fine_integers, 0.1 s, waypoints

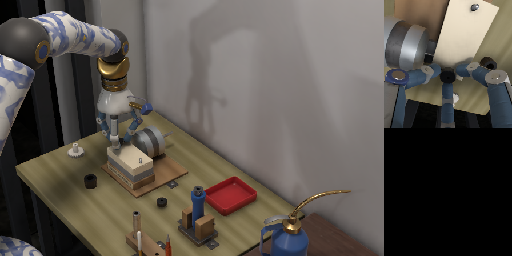R 522 265 87, -1 0 -100, -99 11 1, 26, tips 0 -21 145, 18 12 145, -18 10 146. Base. Camera -40 -891 950, 47 70 -55, 83 -56 0
52169,26478,8748,20932,-23335,-47,2583,0,-2057,14519,1783,1175,14546,-1838,977,14581,0,0,0

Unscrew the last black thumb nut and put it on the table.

52186,26457,8798,20902,-23365,-58,3689,0,-2623,14574,2305,1383,14628,-2399,1345,14569,-13,3,1
